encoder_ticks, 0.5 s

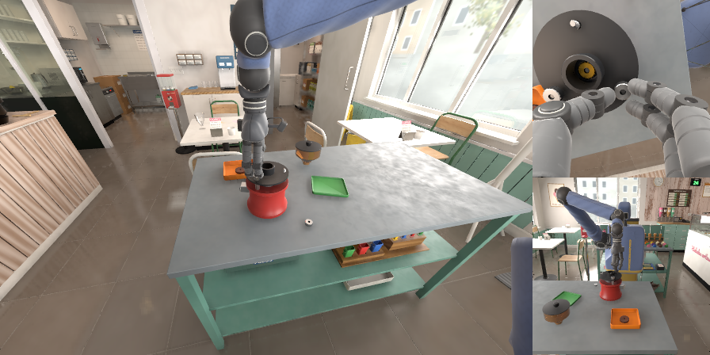R joints 140 24 -117 117 -65 37 19, 623 -43 1038, 0 0 -100, -95 32 0, 14, tips 0 -19 176, 15 18 178, -15 17 178. Torso joints 502. Camera 143 -15 1335, 82 -10 -57, -12 -99 0
3636,2316,717,3377,1309,2474,2268,14,0,-19,176,15,18,178,-15,17,178,502

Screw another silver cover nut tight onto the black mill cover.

3674,2296,665,3380,1372,2490,1657,14,0,-19,176,15,17,178,-15,17,178,502
